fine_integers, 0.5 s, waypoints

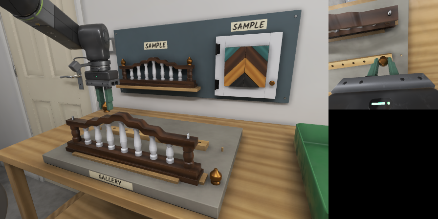R 517 -83 146, 1 -1 -100, 46 89 0, 26. Camera -130 -328 327, 95 7 -30, 5 -100 -5
51718,-8302,14571,7448,30434,-76,2586

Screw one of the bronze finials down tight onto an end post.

44631,-1934,17769,2613,31218,13,19
